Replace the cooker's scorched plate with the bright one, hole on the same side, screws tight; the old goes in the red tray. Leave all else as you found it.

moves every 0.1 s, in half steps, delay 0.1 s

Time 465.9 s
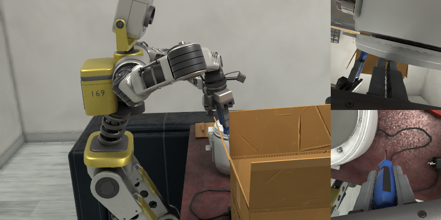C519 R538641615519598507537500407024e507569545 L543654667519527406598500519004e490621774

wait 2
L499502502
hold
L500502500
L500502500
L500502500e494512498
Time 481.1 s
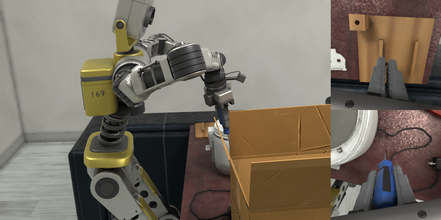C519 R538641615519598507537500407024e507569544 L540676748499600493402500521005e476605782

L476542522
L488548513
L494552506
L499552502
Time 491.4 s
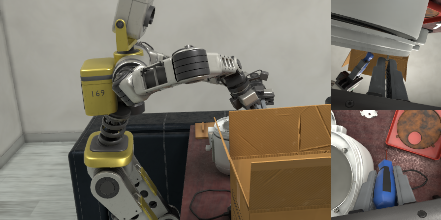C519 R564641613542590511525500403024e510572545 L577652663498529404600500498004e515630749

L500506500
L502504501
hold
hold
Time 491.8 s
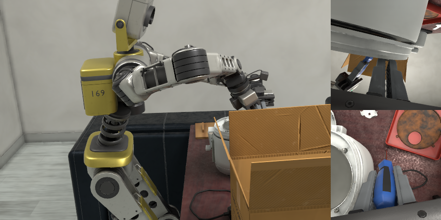C519 R564641613542590511525500403024e510572545 L578653663498529404600500498004e515630748

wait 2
L498502499
hold
L499504502
hold
L500504500
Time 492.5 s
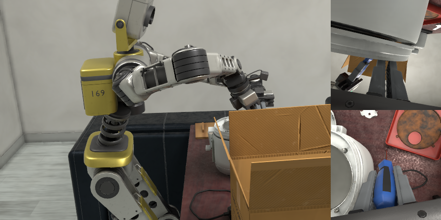C519 R564641613542590511525500403024e510572545 L577654664498529404600500498004e514631749

hold
hold
L500502500
hold
hold
L500500500
hold
L501498498
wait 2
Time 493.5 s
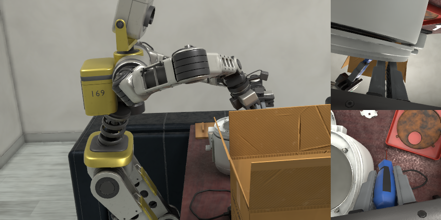C519 R564641613542590511525500403024e510572545 L577654663498529404600500498004e515631748

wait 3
L500500500
L500502500
hold
L500502500
L500502500
hold
hold
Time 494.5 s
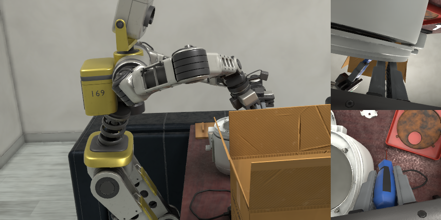C519 R564641613542590511525500403024e510572545 L577654663498529404600500498004e515631748

hold
hold
L500500500
L500498500
L502498501
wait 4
L499500502
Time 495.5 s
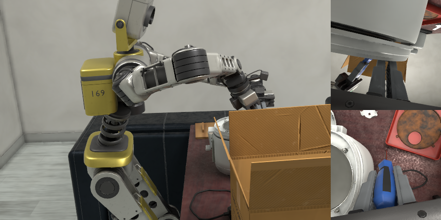C519 R564641613542590511525500403024e510572545 L578654663498529404600500498004e515630748

hold
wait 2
L500502500
hold
L500502500
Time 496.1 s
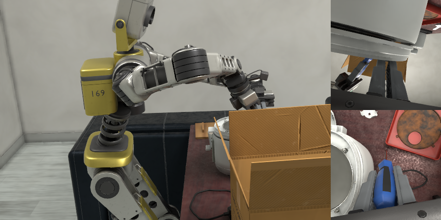C519 R564641613542590511525500403024e510572545 L578654664498529404600500498004e515631748

L500502500
hold
L500502500
hold
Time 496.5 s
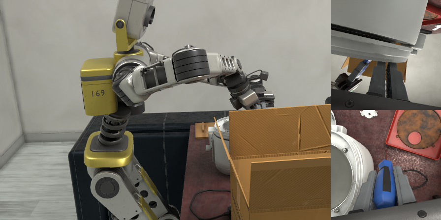C519 R564641613542590511525500403024e510572545 L578654664498529404600500498004e515631748

hold
hold
L500500500500500500510
hold
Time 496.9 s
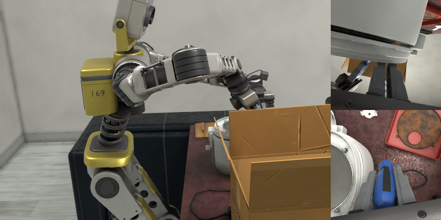C519 R564641613542590511525500403024e510572545 L578655664498529404600500498005e515631748

hold
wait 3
L498486499
L497472497503500499500
L492472493509498499500
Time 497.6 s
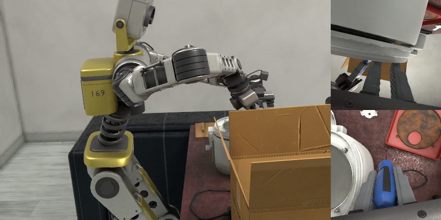C519 R564641613542590511525500403024e510572545 L577654664498529404600500498015e515630748

L485480487517498499500
L474482477530500499500
L462482467542500500500e521426513
L455492463548500500500
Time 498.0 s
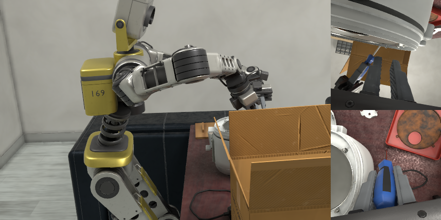C519 R564641613542590511525500403024e510572545 L574648661499541409600500498015e516624752

L454504465551498499500
L456516465546498500500
L463522472540500500500
L474524482527500500500
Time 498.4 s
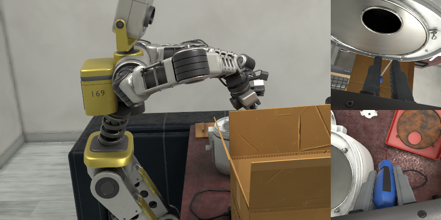C519 R564641613542590511525500403024e510572545 L565649653500570429600499499015e522608750

L485520489515500500500
L491520495506500500500
L497520497
L499514497
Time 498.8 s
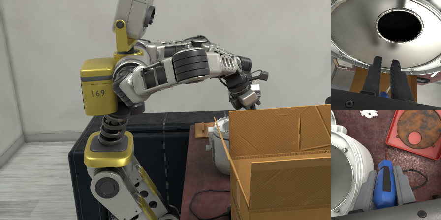C519 R564641613542590511525500403024e510572545 L561654650500580440600499499015e525604745

hold
hold
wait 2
L500502500
hold
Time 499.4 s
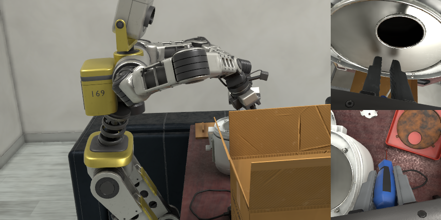C519 R564641613542590511525500403024e510572545 L560655649500580439600499499015e525605745

L500502500
L500502500
L500504500
hold
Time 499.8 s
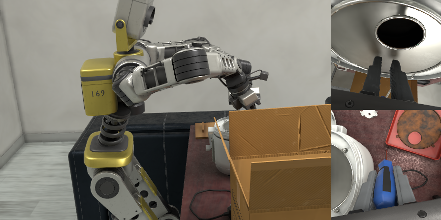C519 R564641613542590511525500403024e510572545 L560656650500580439600499499015e525605745

L500502500
L500502500
hold
L500502500
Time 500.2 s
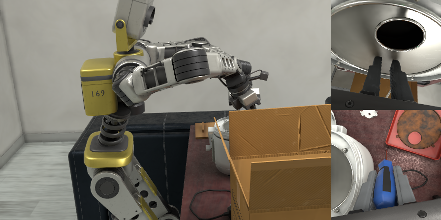C519 R564641613542590511525500403024e510572545 L560656650500580439600499499015e525605745

L500502500
L500504500
hold
L500506500
hold
L500500500
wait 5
R500488500499500504500 L500480500
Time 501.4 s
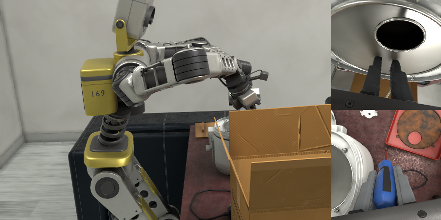C519 R564641613542590511525500403024e510572545 L560656650500580439600499499014e525606745

R502476501497498510500 L499458502
R502466501496496513500 L497448510502500501500
R502460501495496517500 L492454520504504501500
R504452501493496521500 L479466546509510499500
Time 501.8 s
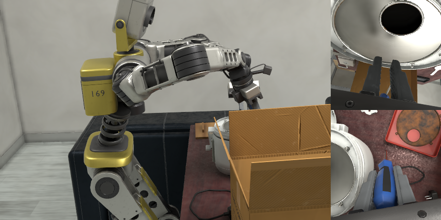C519 R564635613535593509527499404024e510570546 L560648651500580440600500499015e524602746

R503446503493496523500 L469476572514516496500
R504444508493494523500 L461484591518520497500
R507446511493492523500e511488518 L459486598520522498500e458476554
R510450514493490523500e523474547 L458488602520522498500e452476552
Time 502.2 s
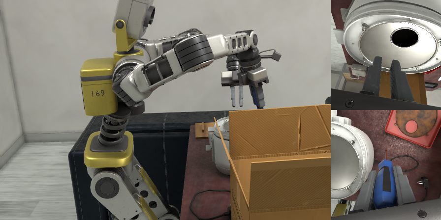C519 R565624614518598505531500405024e513565552 L553643667495586449599498487015e519598754

R513452519491490522500 L455488603520522498500e448482553
R518458529492488519500 L457488606521522498500e447484548
R520470538493488515500 L457488604522522496500
R520484544497490510500 L458492602520522496500
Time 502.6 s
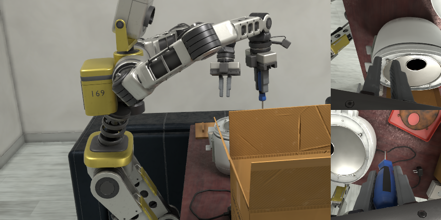C519 R569613620501600500540500408024e520560566 L543640692490593466595499469015e505593768

R519494552499492504500 L457496604518522495500
R520502550500492500500 L459502605516522495500
R521504548501492498500 L459506605517522493500
R517506541501492498500 L459508605516522490500
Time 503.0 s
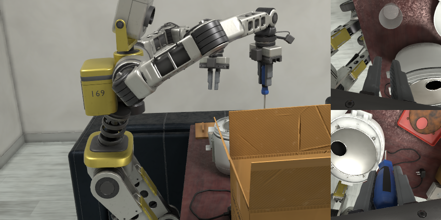C519 R573613629499600500545500410024e524561575 L535640711490597478590499456015e494594775

R513510533500494500500 L460508603516522490500
R509512524 L460510603515522492500
R507516517503498499500 L462510601515520492500
R505520510504500499500 L463510599515520492500
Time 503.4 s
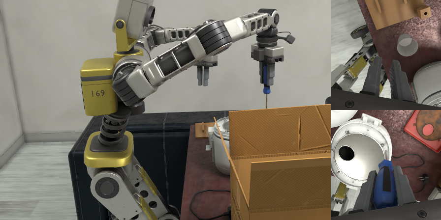C519 R575615636499600500548500412024e528562582 L526641734494599490581499442015e474596782

R501522504504500501500 L463508593515520492500
R499522502504500501500 L470506575511516493500
R500518500e499502496 L480504552508512496500
L490502526
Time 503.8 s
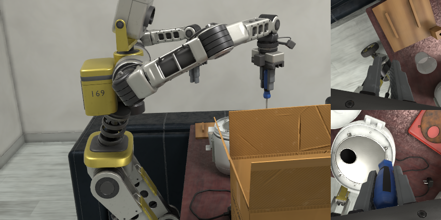C519 R576620637499600503548503412024e529565581 L519643752499600499573499432015e456599783

R500502500
hold
hold
R501504498 L500500500
R500510500503500499500
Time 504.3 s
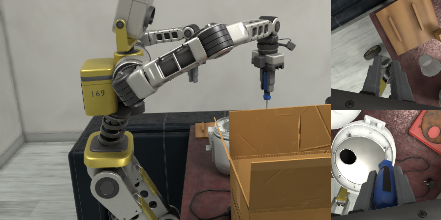C519 R576621637499600503548503412024e529565581 L518643754499600500572500431015e453599783

R500510500
R500508500
R500508500
R500508500
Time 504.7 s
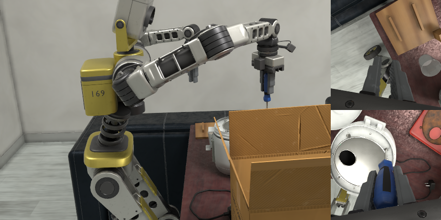C519 R576623637500600504548504412024e529565580 L518643754499600500572500431015e453599783

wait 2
R500502500
R500496500
R498498499
R498502499
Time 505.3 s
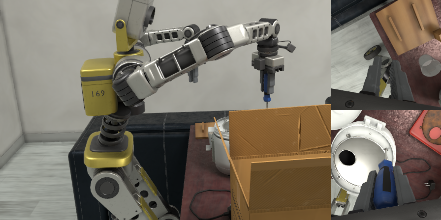C519 R576622637500600504548504412024e529565580 L518643754499600500572500431015e453599783

R500508500
R502510501
hold
hold
R503510499499528502500
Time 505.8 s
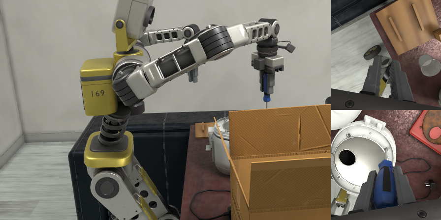C519 R575623637500600504548504412024e529566580 L518643754499600500572500431015e453599783

R502510501497552501500
R500510508492540500500
R498510514486518498500
R498510512490520499500e499488529
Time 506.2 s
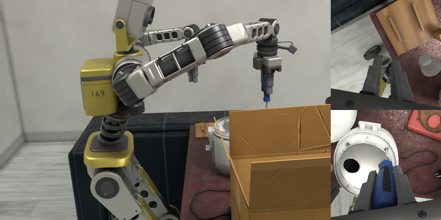C519 R575623638500600502526502403024e529564582 L518643754499600500572500431015e453599783

R499510502498530499500
R501510490508524502500
R503510484514514502500
R502510488510526501500
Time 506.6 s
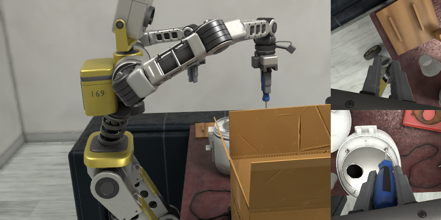C519 R575623639501600499510499400024e528563584 L518643754499600500572500431015e453599783

R499510496502540501500
R500510506491532501500
R502510515485516502500
R503510511489520503500
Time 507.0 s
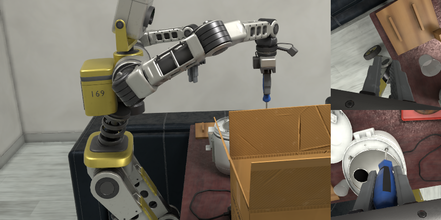C519 R575623638501600500488500401024e528562585 L518643754499600500572500431015e453599783

R502510501497532501500
R499510489506524500500
R497510484513512498500
R495510488509526497500e488492471
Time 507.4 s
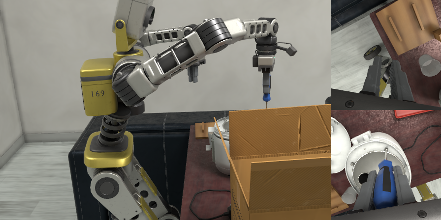C519 R576623639500600499473499404024e528562585 L518643754499600500572500431015e453599783

R497510495503542499500e492486498
R504510508492532504500
R508510513487516508500
R507510511489520507500
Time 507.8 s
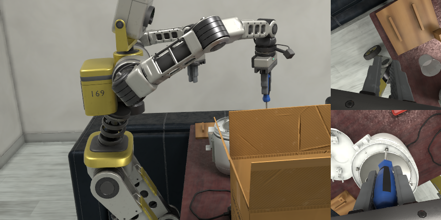C519 R575623638501600502453502412024e526560584 L518643754499600500572500431015e453599783

R501510503497532501500
R495510490506524495500
R490510484511514493500
R493510489508528494500
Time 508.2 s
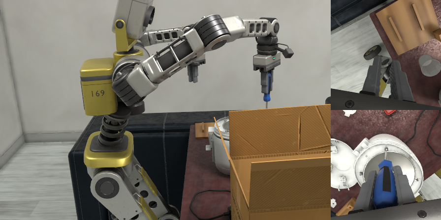C519 R576623638500600499440499420024e527559586 L518643754499600500572500431015e453599783

R497510497500544500500
R506510506494534506500
R512510510490516512500
R510510507493520508500
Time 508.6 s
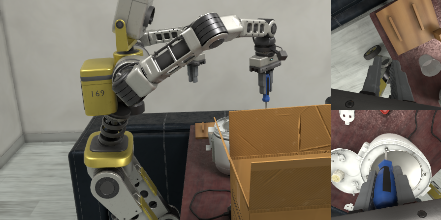C519 R575623638501600501424502435024e526558585 L518643754499600500572500431015e453599783

R502510501497532501500e500496513
R494510494504526493500e488484486
R488510490507514490500
R490510493504518493500
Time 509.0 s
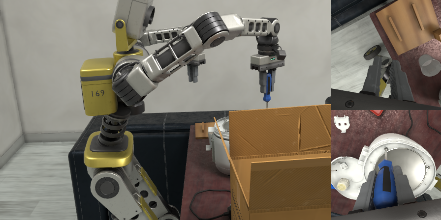C519 R576623638500600500415500448024e526557588 L518643754499600500572500431015e453599783

R497510497501534498500e502506488
R508510502498554508500
R514510502498570514500
R510510501499590510500e512514516
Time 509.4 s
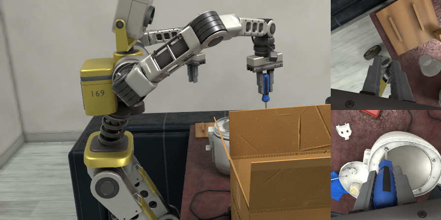C519 R575623638502600501405502470024e525557585 L518643754499600500572500431015e453599783

R501510498499604502500e506508495
R497510497500610500500e499502489
R497510497500612500500e499500491
R499510497499612502500e497498495
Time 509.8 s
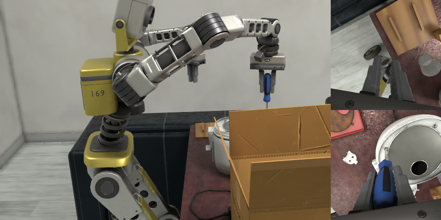C519 R576623637498600502413498548024e526558586 L518643754499600500572500431015e453599783

R498510499499612502500e498500493
R496510499500612500500e497496495
R496510499500612500500e498500493
R498510499502612501500e497498495
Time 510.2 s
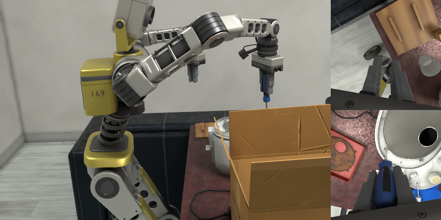C519 R575623637500600502465498594024e525557585 L518643754499600500572500431015e453599783

R497510501501612503500e499500497
R497510501499614502500e499496502
R497510503500606500500e500500500
R499510502500566500500
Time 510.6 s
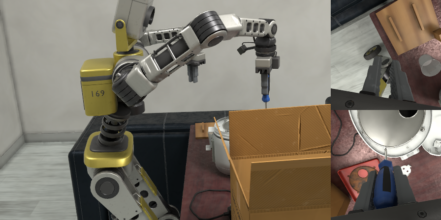C519 R574623637501600502545497589024e524556585 L518643754499600500572500431015e453599783

R500510500501526503500
hold
R500510500500502500500
R500510500
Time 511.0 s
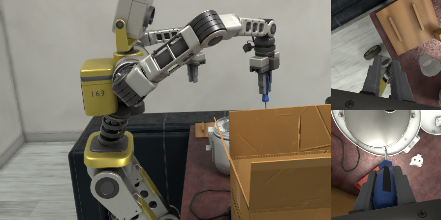C519 R574623638502600502569497572024e524556585 L518643754499600500572500431015e453599783

hold
R503510499499510502500
R502510501499546502500e502502501
R499510502500586500500e501500503
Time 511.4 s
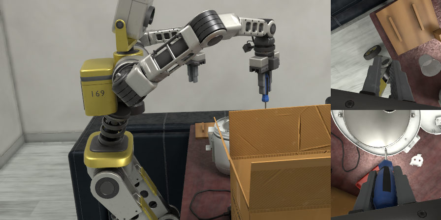C519 R574623638502600502570497571024e524556585 L518643754499600500572500431015e453599783

R499510502500608500500e501502503
R501510503500610500500e500498508
R501510503499598502500
R501510503500580500500
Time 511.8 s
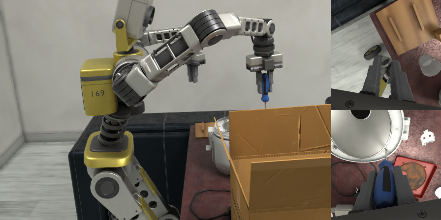C519 R574623638503600501600497509024e524555586 L518643754499600500572500431015e453599783

R502510501500548500500
hold
hold
R500510500500502500500
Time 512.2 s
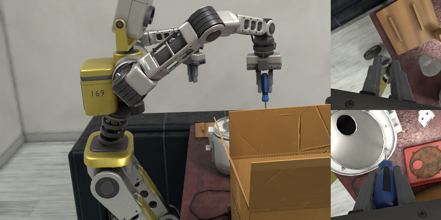C519 R574623639503600500596497472024e523554588 L518643754499600500572500431015e453599783

hold
hold
R501502498499490502500
R501496498499474502500
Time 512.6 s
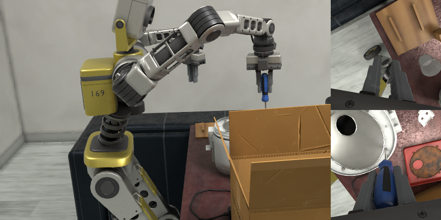C519 R574623639503600500596497472024e523554588 L518643754499600500572500431015e453599783

R500496500499448502500
R500496500498424499500
R500500500498404499500
R498500499498394499500
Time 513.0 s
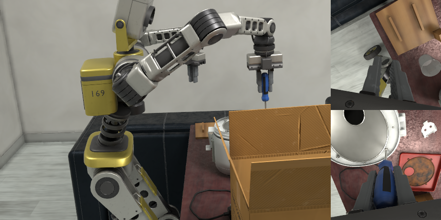C519 R574622638502600500600498508024e525556586 L518643754499600500572500431015e453599783

R499500497497388501500
R501500498497386501500
R501500498500386500500e508518488
R501500498500388500500
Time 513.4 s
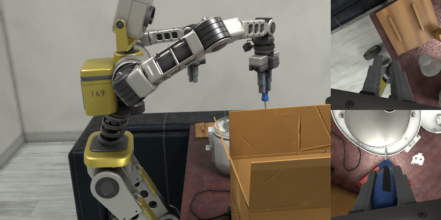C519 R574622638502600500562499578024e527561583 L518643754499600500572500431015e453599783

R501500496498388499500
R501500496498386499500
R501500496500386500500
R503500499500386500500
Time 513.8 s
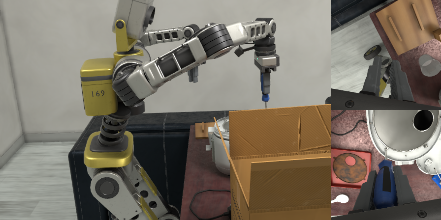C519 R574622637502600501473500596024e529566580 L518643754499600500572500431015e453599783

R503500499501388498500e506514494
R503500499501388498500
R501500498501386498500
R503500499501386498500
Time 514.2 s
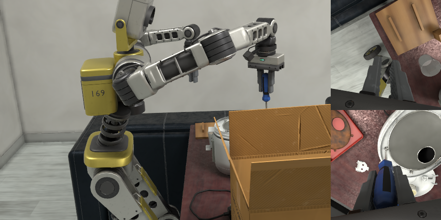C519 R575622637501600502410500544024e531570578 L518643754499600500572500431015e453599783

R503500499501386498500
R503500499499386497500e504512499
R502500501499386497500
R500500500501386496500
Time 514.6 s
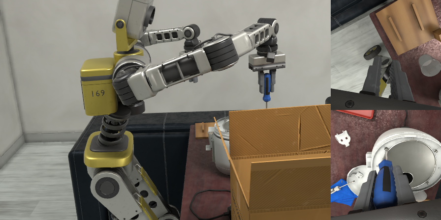C519 R575622637501600503408502462024e532573578 L518643754499600500572500431015e453599783

R500502500501386496500
R500500500501388496500
R502500501499388497500e503508503
R502500501499388496500
